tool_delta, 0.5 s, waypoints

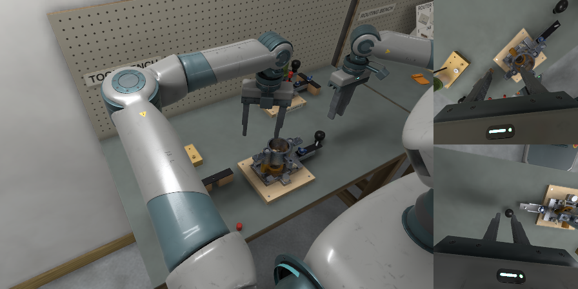R 412 614 755, 0 100 0, -88 0 -48, 31. L 132 570 612, 0 100 1, 99 0 -12, 82. Base. Camera 761, 0 71 70, 100 0 0

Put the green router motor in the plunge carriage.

R500500500500500500500 L473283475500500434500 B500500500
